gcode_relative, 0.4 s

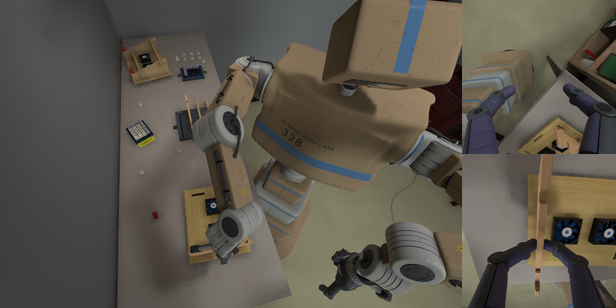R 465 -89 101, -1 -5 -100, -72 -69 4, 3, tips 0 -9 145, 0 10 146. L 360 214 161, 0 0 -100, 100 -7 0, 74, tips 0 46 146, 0 -45 147. Base. Camera 549 -35 841, -46 -25 -85, -54 84 4

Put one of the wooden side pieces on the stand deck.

T1 G91 G1 X0.2 Y-0.1 Z-10.2 A0.0 B0.0 C0.0 S0.0
T2 G91 G1 X0.0 Y0.0 Z0.0 A0.0 B0.0 C0.0 S74.6
